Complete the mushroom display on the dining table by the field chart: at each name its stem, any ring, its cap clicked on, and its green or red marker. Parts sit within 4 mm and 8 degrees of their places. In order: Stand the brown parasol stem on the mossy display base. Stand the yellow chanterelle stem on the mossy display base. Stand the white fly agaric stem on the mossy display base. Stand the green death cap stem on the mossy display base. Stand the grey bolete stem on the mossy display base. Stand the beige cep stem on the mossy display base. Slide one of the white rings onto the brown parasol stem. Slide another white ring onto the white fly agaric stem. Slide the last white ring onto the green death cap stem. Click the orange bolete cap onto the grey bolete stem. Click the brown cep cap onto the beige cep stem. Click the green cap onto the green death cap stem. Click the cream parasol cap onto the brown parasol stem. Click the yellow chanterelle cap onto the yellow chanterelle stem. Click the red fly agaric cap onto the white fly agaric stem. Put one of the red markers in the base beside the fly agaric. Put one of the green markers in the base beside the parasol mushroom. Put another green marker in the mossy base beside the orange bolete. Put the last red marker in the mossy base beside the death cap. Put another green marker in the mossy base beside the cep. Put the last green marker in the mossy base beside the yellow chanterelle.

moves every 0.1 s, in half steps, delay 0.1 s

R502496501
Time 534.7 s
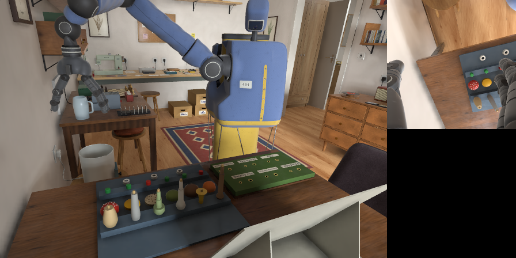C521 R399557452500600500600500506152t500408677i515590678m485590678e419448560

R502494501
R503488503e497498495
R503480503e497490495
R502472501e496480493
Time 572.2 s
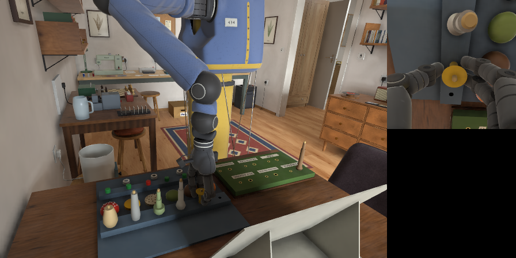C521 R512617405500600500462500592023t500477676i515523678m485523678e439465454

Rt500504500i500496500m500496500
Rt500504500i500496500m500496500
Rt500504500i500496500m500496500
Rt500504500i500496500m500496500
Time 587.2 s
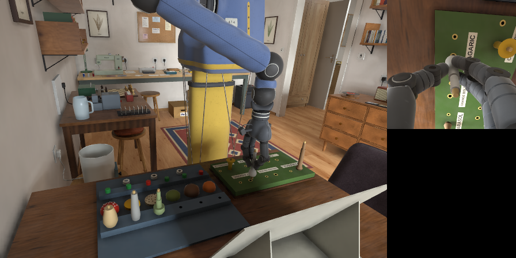C521 R563604440500600500461500592005t500485677i515509678m485516678e469463443

R494500504
R494502504
R496502504
R500504502
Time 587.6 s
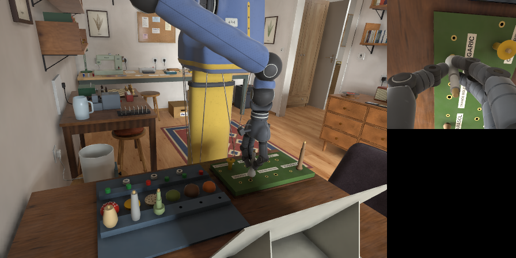C521 R562605440500600500461500592005t500485677i515509678m485516678e468464443

R502506502
R502506502
R500506502
R500506502
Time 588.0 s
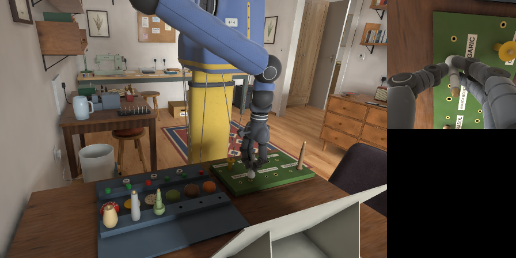C521 R562607440500600500461500592005t500485677i515509678m485516678e468465443

R500506502
R502506502
R502506502
R500506504
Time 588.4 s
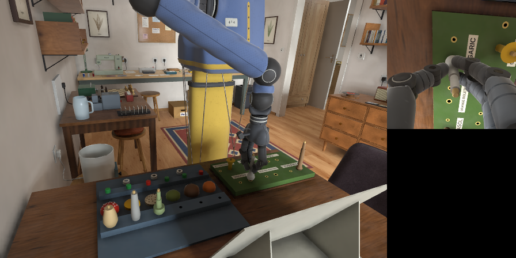C521 R562609440500600500461500592005t500485677i515509678m485516678e469466443

R500506504
R500504502
hold
hold
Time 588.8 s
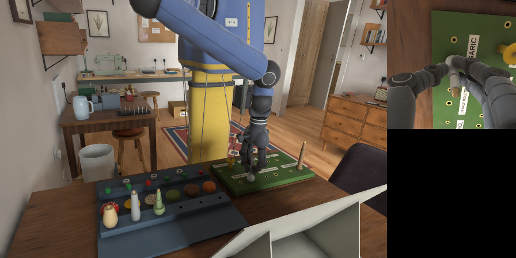C521 R561610440500600500461500592005t500485677i515509678m485516678e469467443

hold
Rt500501499i500501500m500498499
Rt500501500i500499500m500499500
Rt500498500i500502500m500502500
Rt500497500i500503500m500503500
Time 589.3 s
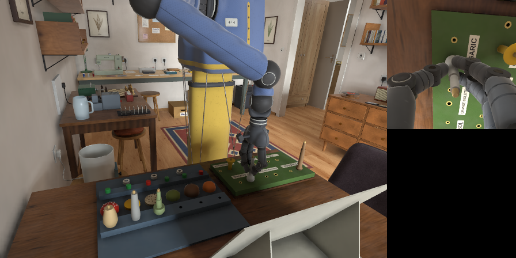C521 R561610440500600500461500592006t500484677i515509678m485516678e469467443

Rt500496500i500505500m500504500
Rt500492500i500512500m500508500
Rt500486500i500518500m500514500
Rt500489500m500510500
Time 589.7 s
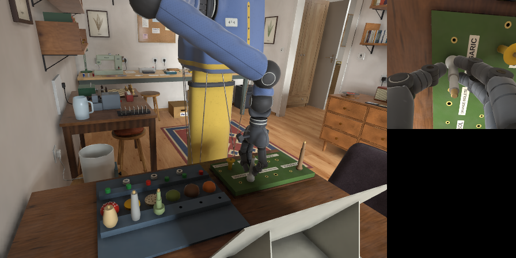C521 R561610440500600500461500592020t500478677i515517678m485522678e469467443

Rt500493500
hold
hold
hold
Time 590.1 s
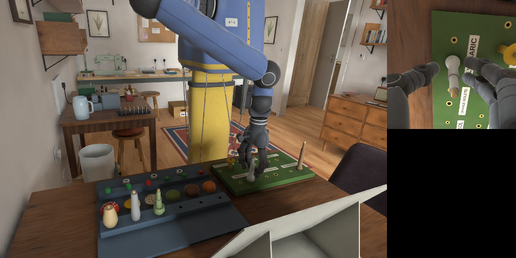C521 R561610440500600500461500592039t500468677i515530678m485530678e469467443

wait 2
R502490504
R502476504
R500456502e492474500
R500434502e490458500
R498422500
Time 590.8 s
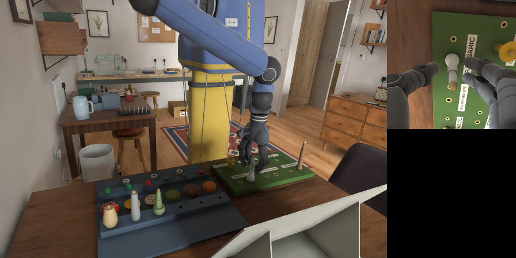C521 R561604440500600500461500592039t500468677i515530678m485530678e467462443

R492422496
R474434485
R447446470
R425462458
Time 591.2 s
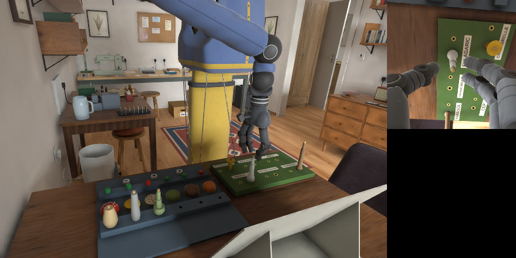C521 R557589437500600500461500592039t500468677i515530678m485530678e458453446

R414472451e427478526
R408482449e429482528
R408488447
R408494449
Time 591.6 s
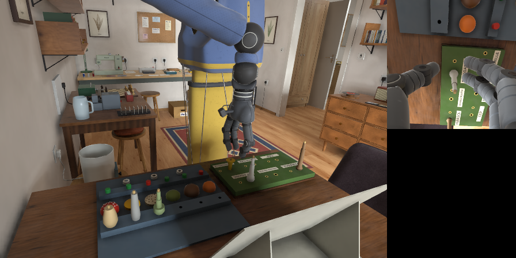C521 R538584426500600500461500592039t500468677i515530678m485530678e442450452

R408496447
R408496449e443496530
R408496449498500500500e449498530
R410496447e449500530
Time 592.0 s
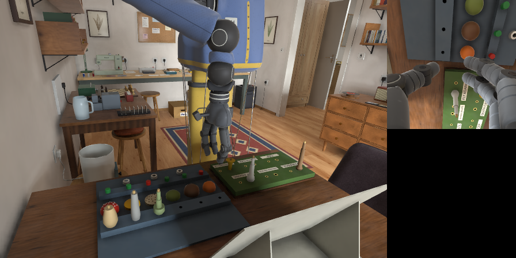C521 R517584414500600501461500592039t500468677i515530678m485530678e429449459

R408498449e459502525
R408500447
R410506447
R412512449
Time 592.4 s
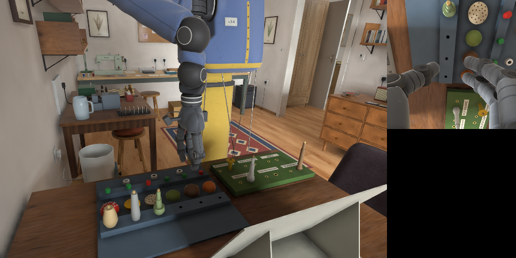C521 R497584403500600501461500592039t500468677i515530678m485530678e420449464

R414520451e484512510
R427528460e494512504
R451532475
R476528487
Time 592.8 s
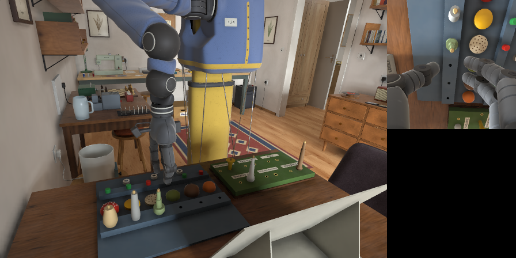C521 R480590393500600501461499592039t500468677i515530678m485530678e418452466

R490522496
R498512502
hold
hold
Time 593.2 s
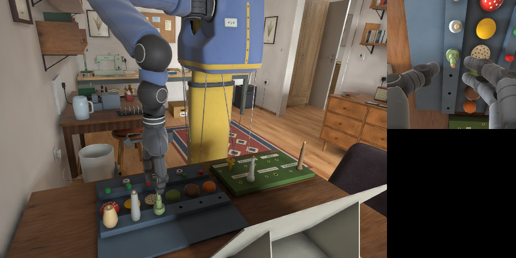C521 R477595391500600500461500592039t500468677i515530678m485530678e418453466

hold
R502508504t500505500i500496501m500494500e510504492
R504522504e516508488
R504542504t500505500i500495500m500494500
